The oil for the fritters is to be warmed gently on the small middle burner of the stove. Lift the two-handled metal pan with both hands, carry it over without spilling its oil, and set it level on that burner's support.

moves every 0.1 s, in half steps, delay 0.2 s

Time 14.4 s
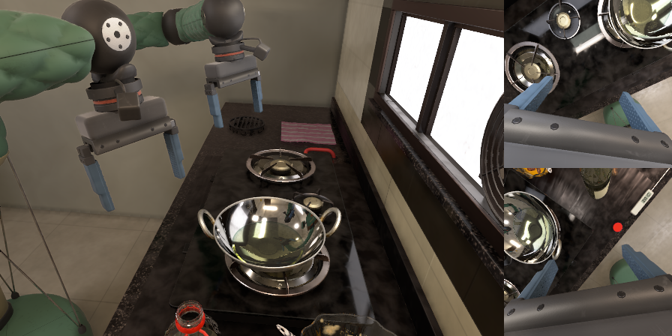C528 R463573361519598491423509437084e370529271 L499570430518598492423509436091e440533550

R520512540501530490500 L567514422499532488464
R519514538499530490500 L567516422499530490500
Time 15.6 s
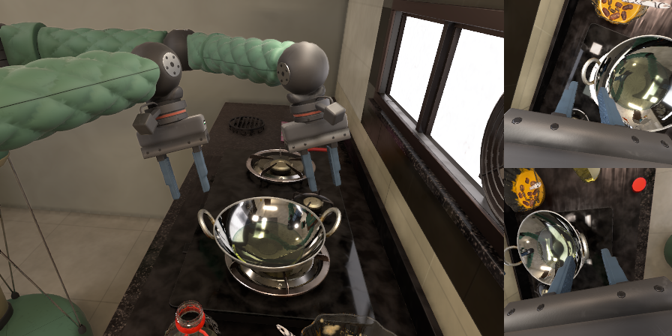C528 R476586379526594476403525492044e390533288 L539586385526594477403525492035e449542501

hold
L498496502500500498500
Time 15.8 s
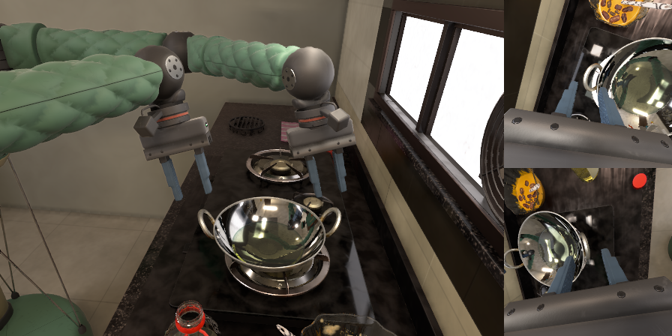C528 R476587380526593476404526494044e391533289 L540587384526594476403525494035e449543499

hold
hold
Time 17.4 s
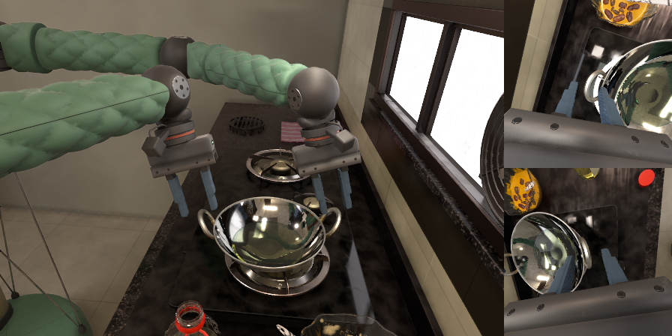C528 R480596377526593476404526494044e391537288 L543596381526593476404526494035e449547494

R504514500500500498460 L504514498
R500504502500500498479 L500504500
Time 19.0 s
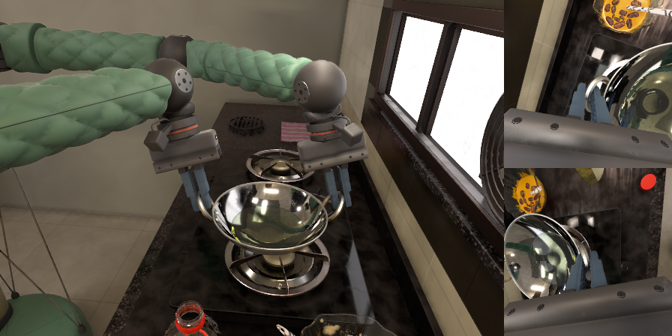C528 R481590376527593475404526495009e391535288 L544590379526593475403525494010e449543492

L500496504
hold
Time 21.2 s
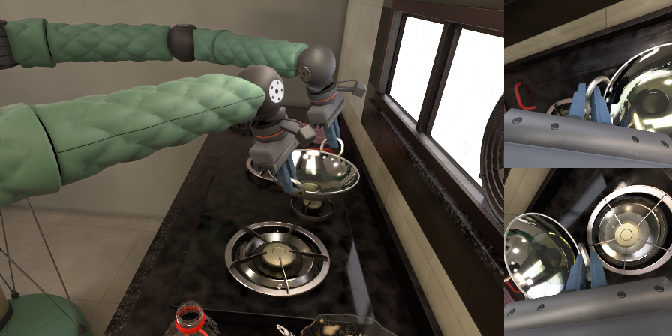C528 R526595400534593510452527417009e409541312 L558594455536593509453527416010e444542538

R517514509500490498500 L496512520502494502500e506512481
R506514501 L497510508502498500500e508516475
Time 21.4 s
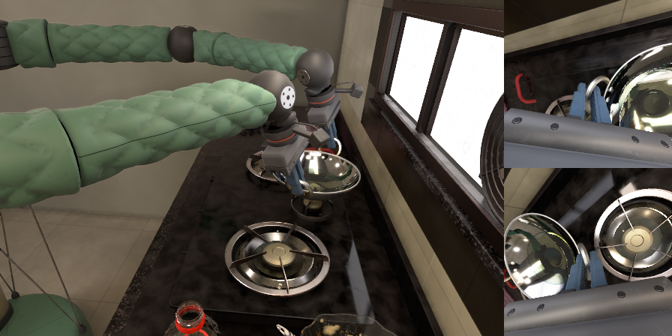C528 R530597402534593512457526414009e411543315 L558596459535593511458526413010e444542539

R500510496 L496510500e510514473
R498508496 L496508498
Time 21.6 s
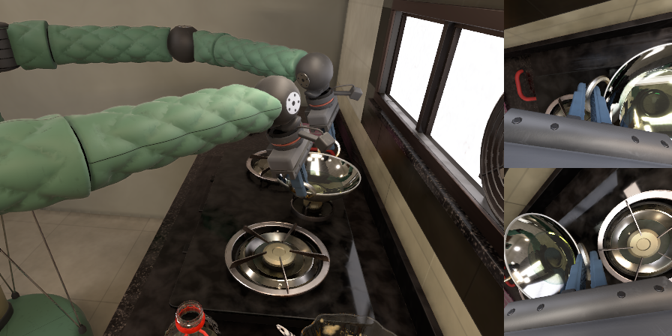C528 R531599403534593513459527413009e412545316 L558598461535593513460527412010e444543540

R498508496 L496508498
R498504496 L496504498
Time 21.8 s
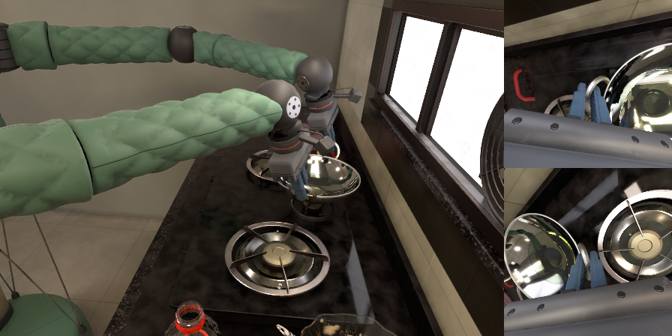C528 R531600403534593513459527413009e412546317 L558600461535593512460527412010e443543540

hold
hold
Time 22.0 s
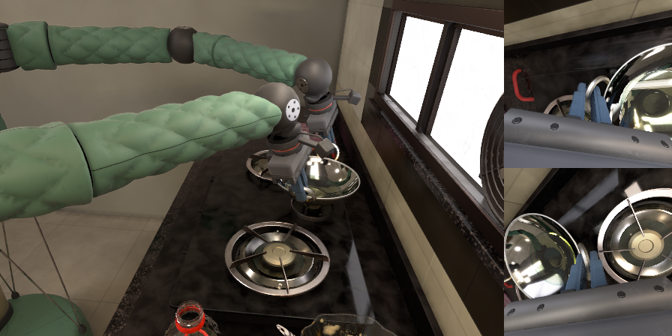C528 R531601403534593513459527413009e412546317 L557600461535593512460527412010e443544540

hold
hold
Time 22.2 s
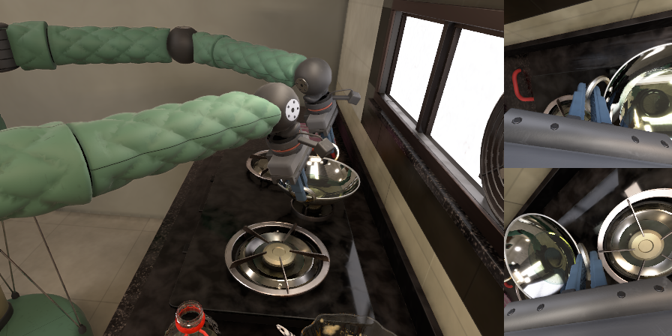C528 R531601403534593513459527413009e412546317 L557600461535593512460527412010e443544540

hold
R497500494498500500540 L496500498502502502524
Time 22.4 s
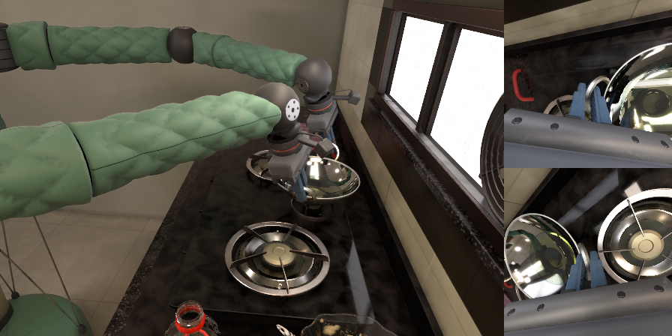C528 R531601403534593513459527413009e412546317 L557600461535593512460527412010e444544540

R495498494498500500540 L496498498
R495498494498500498540
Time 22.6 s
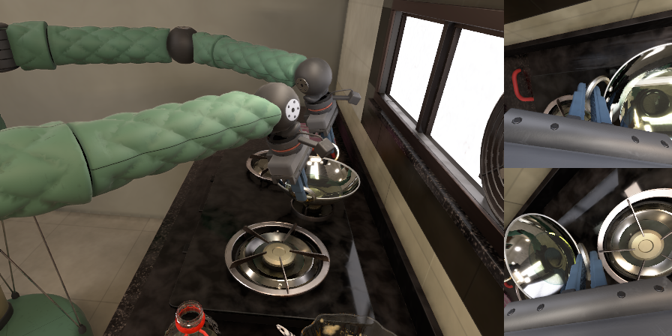C528 R531601403534593513459527413009e412546317 L557600461535593513460527412010e444544540

R496494498500500498540
R496494498500500500540 L496492496
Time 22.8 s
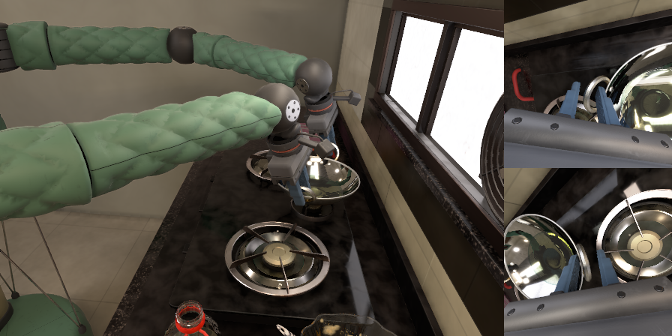C528 R531601403534593512459527413049e412546316 L557601461534593513460527413034e444544540

R496492498500500500540 L494490497
R490478497 L490478495
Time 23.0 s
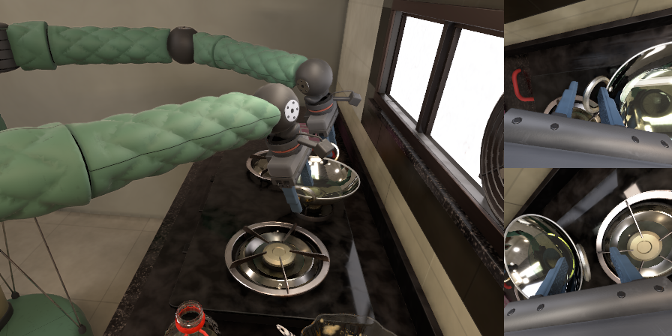C528 R530601403534593513459527413089e411546316 L557600461534593513459527413034e444544540

R481462494 L482462496
R465440493 L465438491
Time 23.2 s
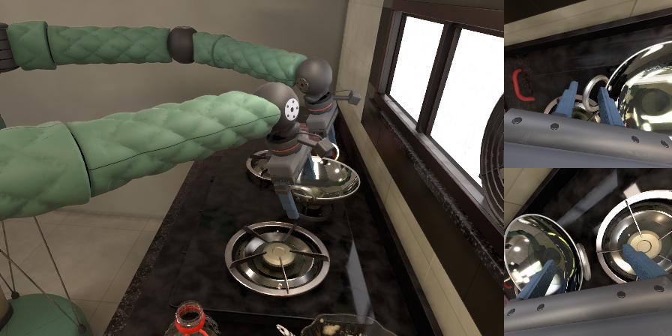C528 R530600402534593512459527413109e411545316 L557599460534593513459527413034e444543540

R451426492 L451424490
R439422491 L439422491e497474508
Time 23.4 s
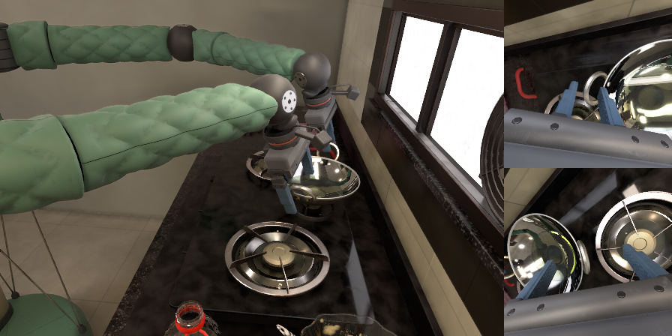C528 R527594402535593512459527413109e410542313 L554593460534593513459527413034e443541542

R431432494e484472475 L433432494500500500540e495476512
R440452497 L442450497500500500540e497486508
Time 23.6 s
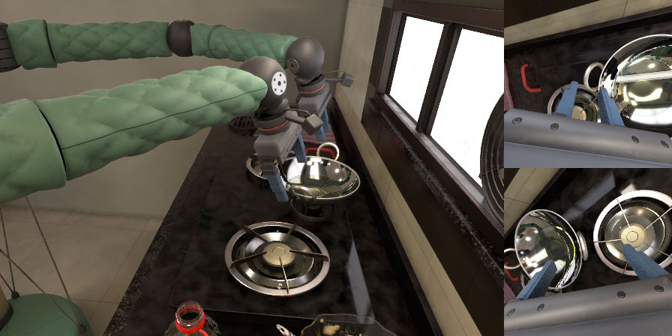C528 R520585401535593512459527413109e407538308 L547585459535593513459527413034e441537546

R456470500 L456470498500500502540e498494502
R476486498 L476486498500500502540e503502492
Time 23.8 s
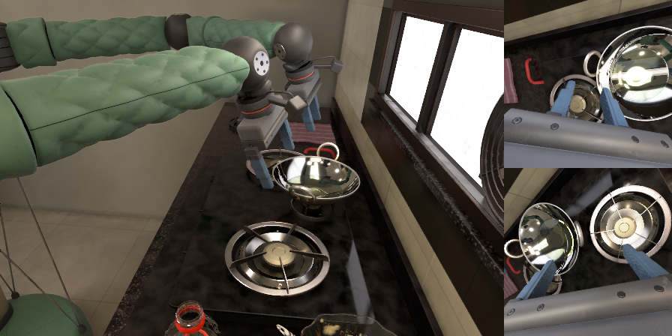C528 R514580401535593512459527413109e404534305 L540579459535593513459527413064e440534550

L492494499500500500536
hold
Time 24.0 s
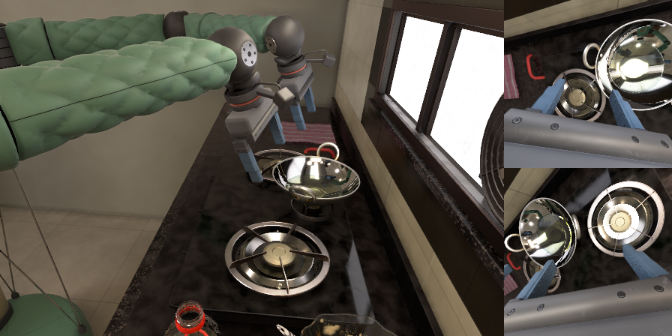C528 R511578401535593512459527413109e403534303 L538577458535593513459527413078e439533551

hold
hold
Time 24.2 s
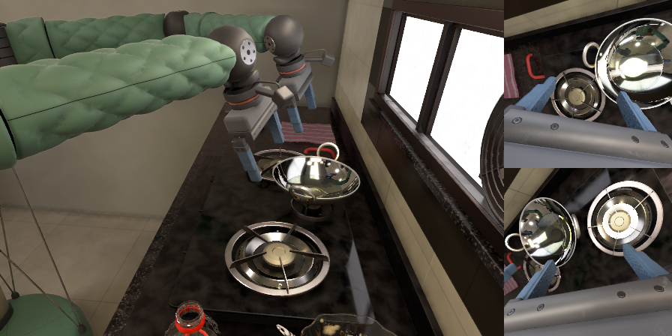C528 R511578401535593512459527413109e403534303 L538578459535593513459527413110e439533551

hold
hold
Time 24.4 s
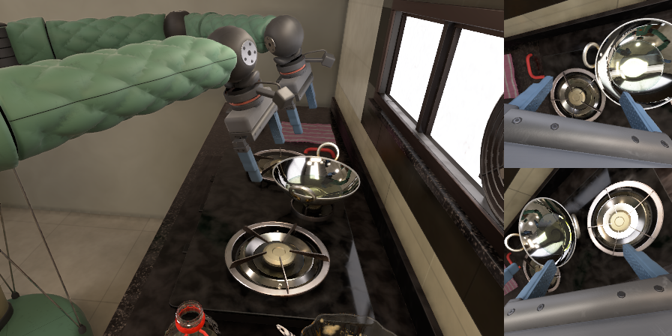C528 R511578401535593512459527413109e403534303 L538578459535593513459527413110e439533551

hold
R498498496 L498498496
